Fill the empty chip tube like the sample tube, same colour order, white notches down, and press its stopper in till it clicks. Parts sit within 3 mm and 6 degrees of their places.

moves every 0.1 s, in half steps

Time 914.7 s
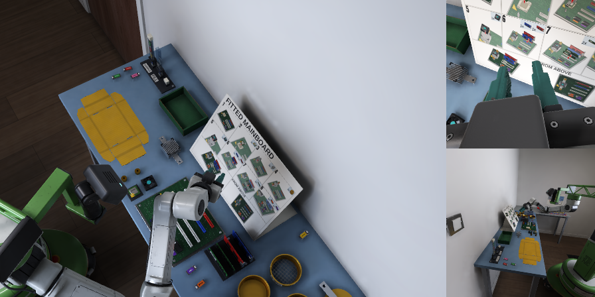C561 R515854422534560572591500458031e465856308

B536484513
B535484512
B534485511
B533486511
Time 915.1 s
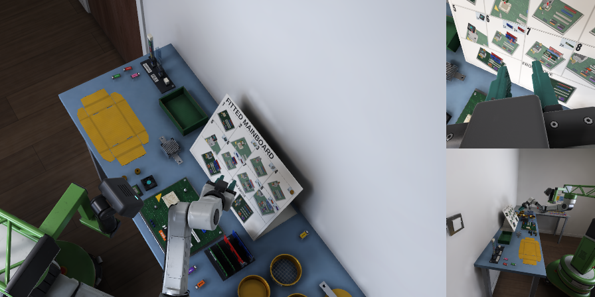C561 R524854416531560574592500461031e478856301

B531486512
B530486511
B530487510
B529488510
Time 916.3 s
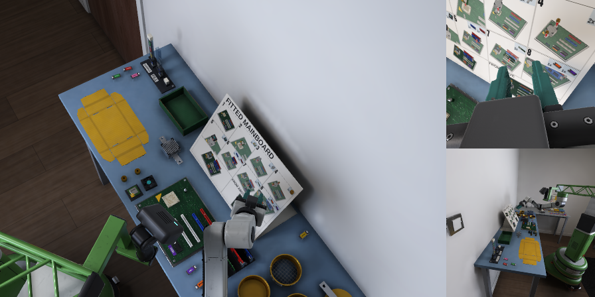C561 R544854405525560576595500469031e508856287

B516493506
B515493505
B514494505
B512494505
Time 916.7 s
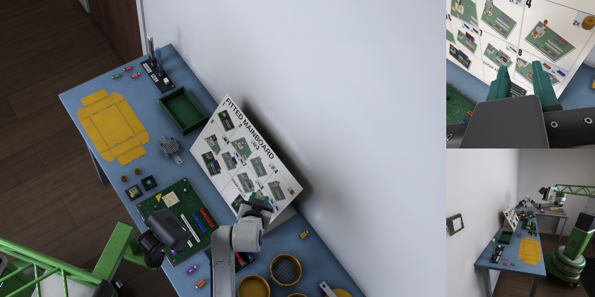C561 R548854403524560576596500471031e514856284

B511495504
B509496503
B508497503
B506497502
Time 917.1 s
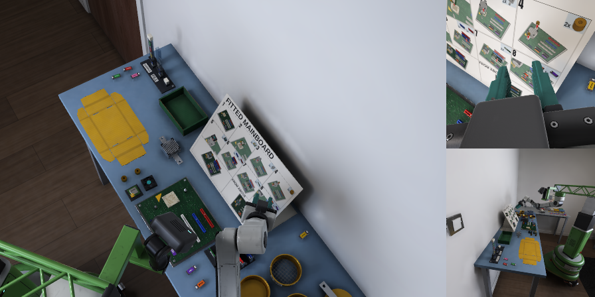C561 R551854402523560577596500472031e518856283

B505498501
B504498501
hold
hold
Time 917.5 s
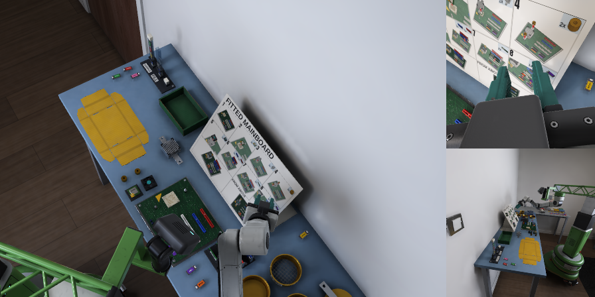C561 R552854401522560577596500472031e519856282

hold
hold
R503500497497494494500
R505502493492486488500
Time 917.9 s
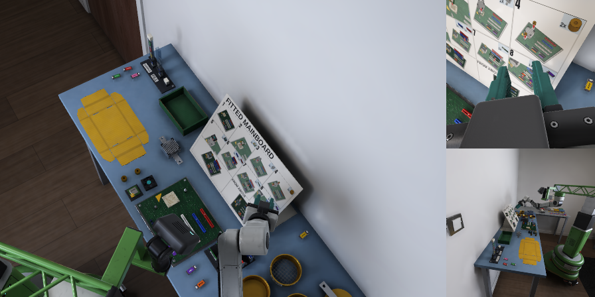C561 R552854401522560577596498474031e519856282

R502504485486478483500
R498504480485474478500
R494506476487472477500
R490508474484472477500
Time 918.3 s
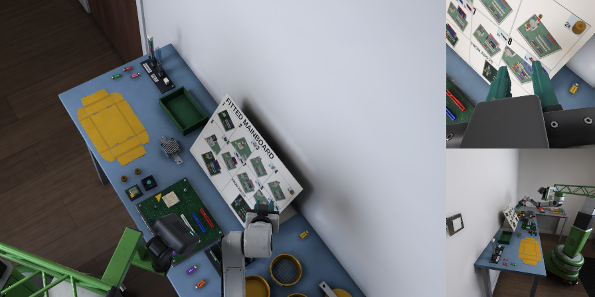C561 R552855397518565574598482492031e520851278

R487510471484472477500
R487512471484472477500
R490512468484474477500
R490512471484472477500
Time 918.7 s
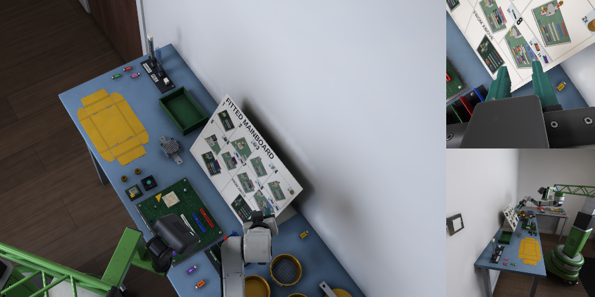C561 R550857391515570569593466514031e520846272

R490514471484472477500e498474474
R491516473485472478500
R495514474485472478500
R497516476484472477500
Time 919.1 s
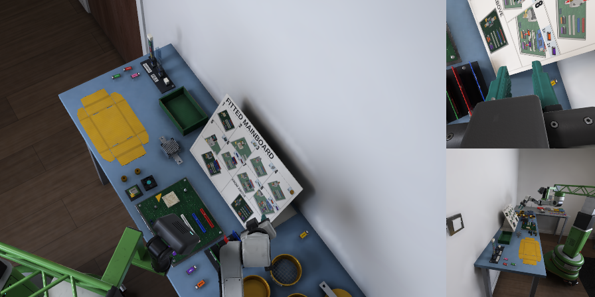C561 R548861385514576564581454537031e520842268

R499516479484474477500
R502518479484474477500
R506518480484472477500
R508516482484472477500
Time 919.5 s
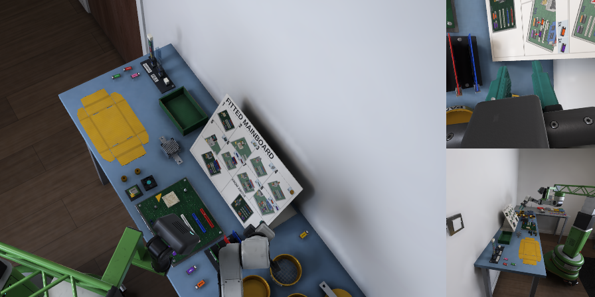C561 R548864381515580558562447558031e520838265

R512518486484472477500
R515518489484472477500
R517518492485472478500e504478502
R521518494487474477500e504476502
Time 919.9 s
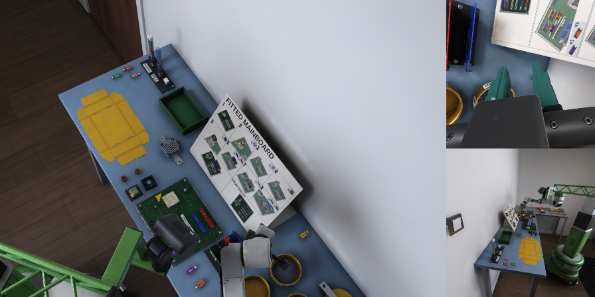C561 R551868378517584552539446575031e520834266

R526518495485474475500e505484509
R528518498484472477500e507488513
R531520501484472477500e507488513
R535520503485472475500e508488517
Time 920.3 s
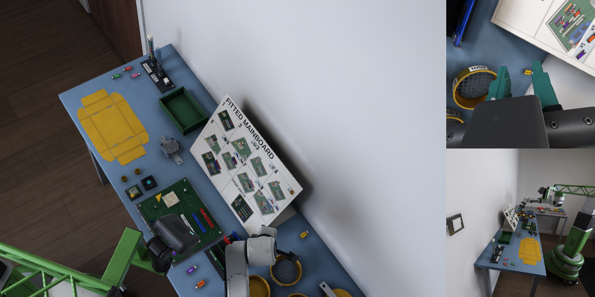C561 R558873378522586546513450586031e522831268

R535520506485474475500e509486522
R538520506484474477500
R542520510484472477500
R543520512484472477500
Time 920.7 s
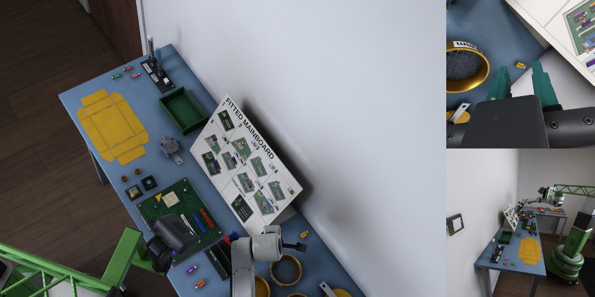C561 R566877379528587541487461591031e524828273

R545520513485474475500
R546520514487474477500
R549520517487472477500
R549520517484472477500
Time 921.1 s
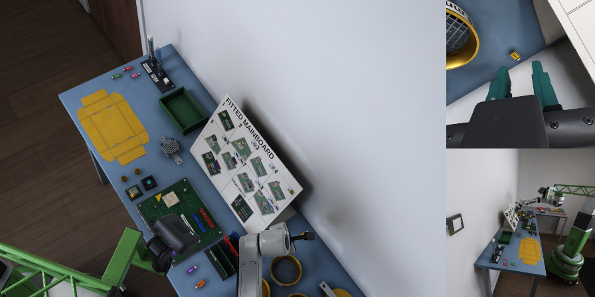C561 R576882382535585539463475589031e525827279

R546520517484472477500
R542520519485474475500
R536518515488476478500
R526516514489480483500
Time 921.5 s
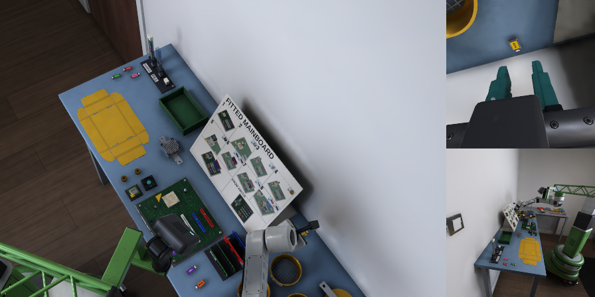C561 R585886386542583537443492582031e527827286

R519516509491486487500
R512514508495490491500
R507508502
R503502500
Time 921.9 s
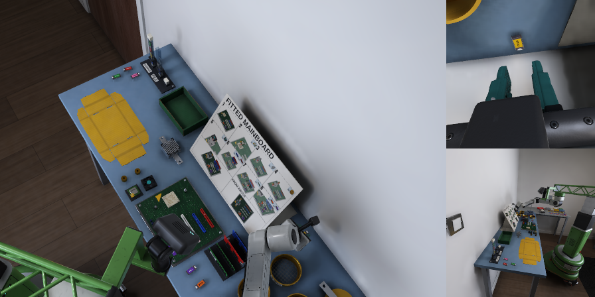C561 R588889387544582536437500577031e527828289

hold
hold
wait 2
R508518506
R517536512
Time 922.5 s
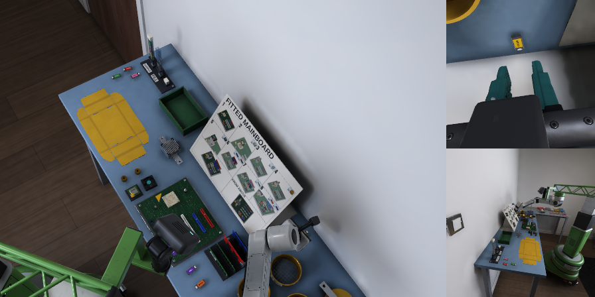C561 R589890388544582536437500578031e527829290

R515540513
R510528507499498499500
R506514503
hold
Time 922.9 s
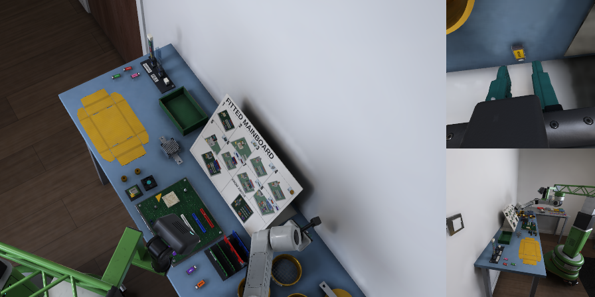C561 R591897390544582536436500577031e527833293

hold
R503514503e498506504
R507528507e498512513
R507532507e499516517
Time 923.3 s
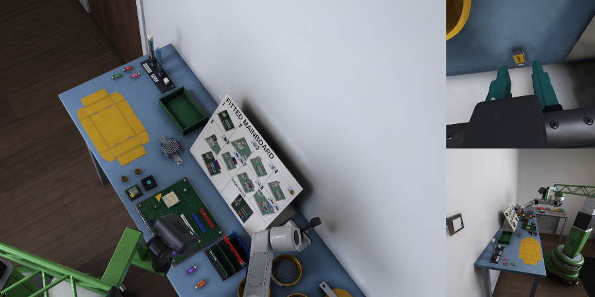C561 R592900391544582536436500577031e527835295

R507526505501500499480e498516510
R504518502
R501508501
hold
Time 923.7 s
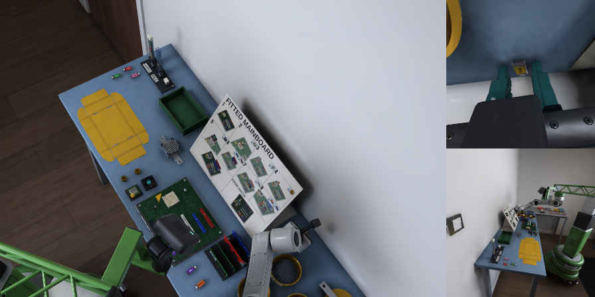C561 R593904391545582537436500577026e527837296

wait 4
R500498500500500500494
R500498500500500500504
hold
R500498500
hold
hold
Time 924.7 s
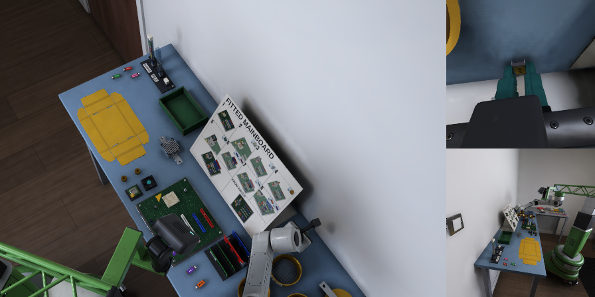C561 R593904391545582537436500577015e527837296

hold
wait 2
R497472500
R493444495
R482418487
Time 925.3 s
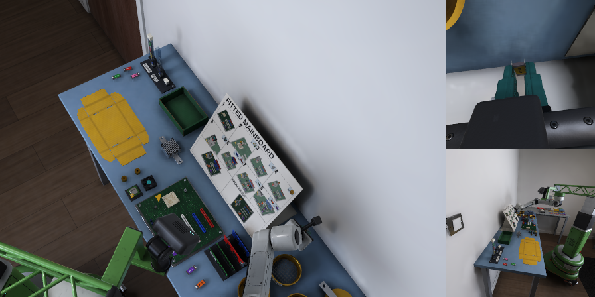C561 R592896391545582537436500577015e527834295

R468410478
R456406470
R445414464
R436420458e488440437
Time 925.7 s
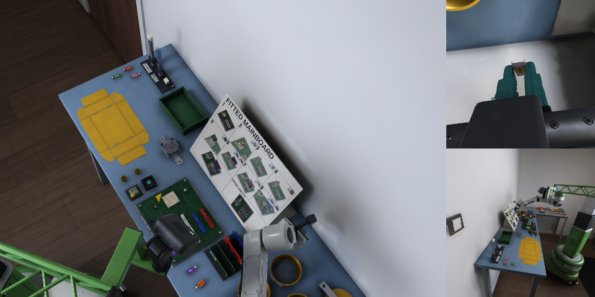C561 R582877384545581537436500577015e527822284

R432426454e484440439
R430430454
R430434454500500503500
R436438458
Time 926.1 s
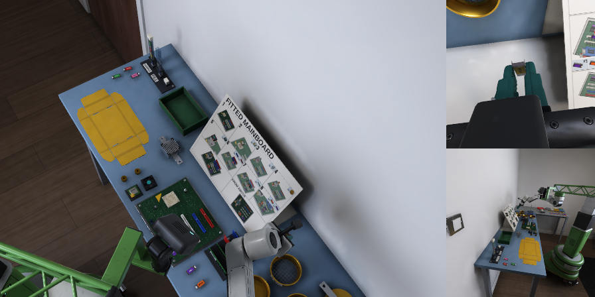C561 R568862374545581537436500577015e522811270

R448448464
R464462476
R478474485
hold
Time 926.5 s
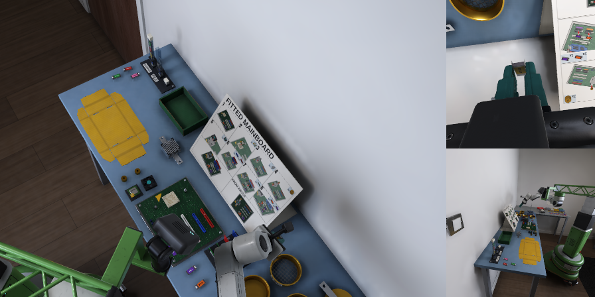C561 R561855370544582537436500577015e519805264

R496496498
hold
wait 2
B498501500
B494504501
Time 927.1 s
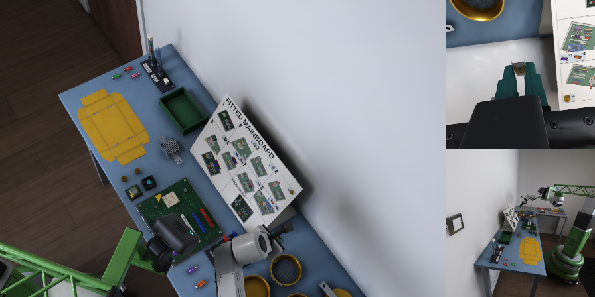C561 R561855370544582537436500577015e518805264

B489507502
B485510502
B481513503
B477515504
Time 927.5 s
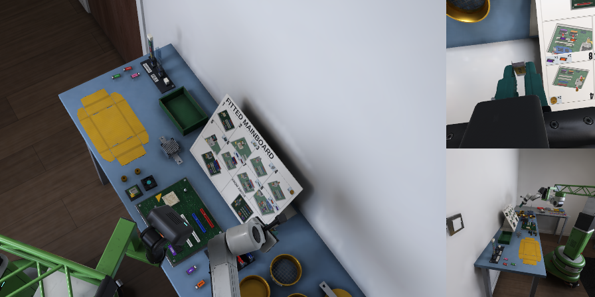C561 R556855377544582537436500577015e514805271

B473517504
B469520504
B465522505
B462524506
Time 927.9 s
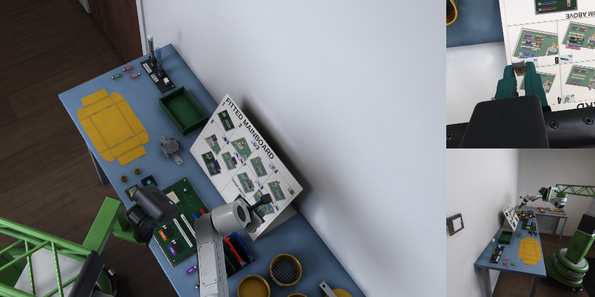C561 R545855393543582538435500576015e505805286

B460526506
B457528506
B455529506
B453530507
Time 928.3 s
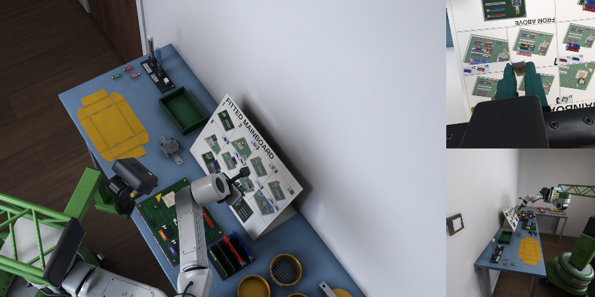C561 R530855413543582539433500574015e492805306

B451531508
B450532508
B450533507
B450533507
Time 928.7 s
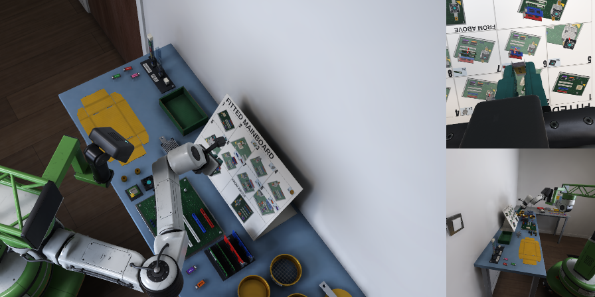C561 R512855438542582540432500573015e477805329

B449533507
B449532508
B450531508
B452531507
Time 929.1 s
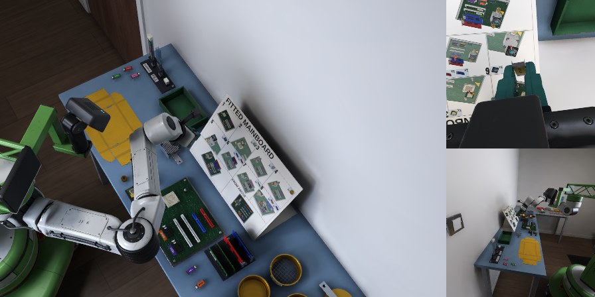C561 R493855462541582540430500571015e460805353

B453530506
B455529507
B458527507
B460526506
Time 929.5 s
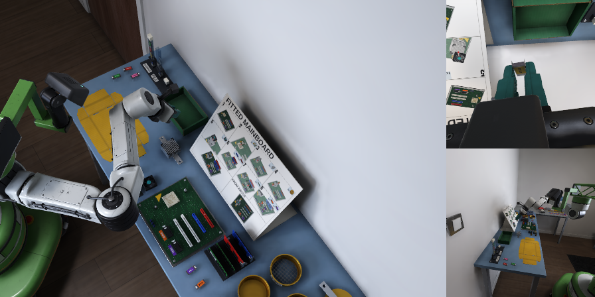C561 R476855484540582541428500570015e445805373

B463524505
B466522505
B470519504
B474517504
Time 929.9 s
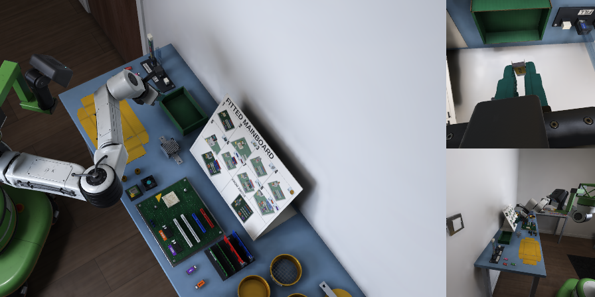C561 R462855499539582542427500569015e433805389

B478515503
B482512503
B486509502
B490506502
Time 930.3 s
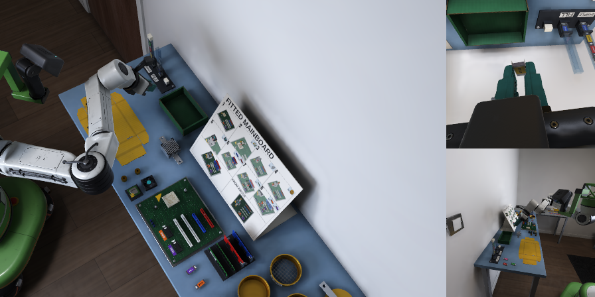C561 R455855508539582542427500568015e427805397

B494504501
hold
hold
hold
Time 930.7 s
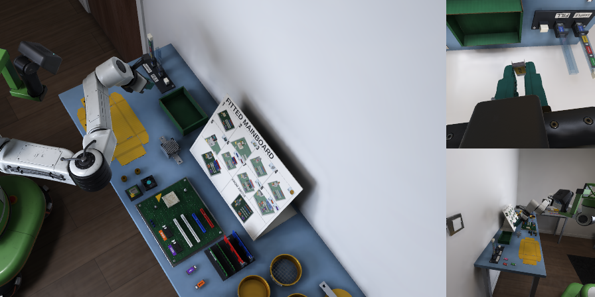C561 R453855510539582542427500568015e426805399

R499500506505506504500
R496500512511514509500
R494500516516522513500
R493498517519526516500
